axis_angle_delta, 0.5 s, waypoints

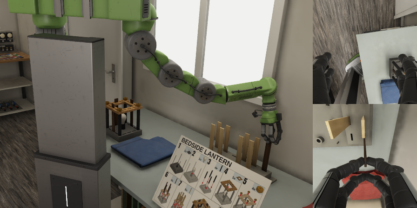R 333 -763 206, -12 -23 -97, 84 -54 2, 0, tips 18 -6 146, 18 9 146, -18 6 145, -18 -3 145. L 470 420 342, 0 0 -100, 75 -66 0, 126, tips 18 74 147, 18 -74 147, -18 -74 147, -18 74 147. Base. Camera -1037 -604 826, 90 26 -34, 29 -95 4

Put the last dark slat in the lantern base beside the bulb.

right position: 0.0 0.0 11.2; rotation: 0.51 0.52 -0.69 0.1; thumb: 0.0 2.5 -1.6; index: 0.0 -3.7 -2.5; middle: 0.0 -3.3 -2.3; ring: 0.0 3.3 -2.4
left position: 0.0 0.0 0.0; rotation: -0.93 -0.36 -0.01 0.1
base: 0.0 0.0 0.0
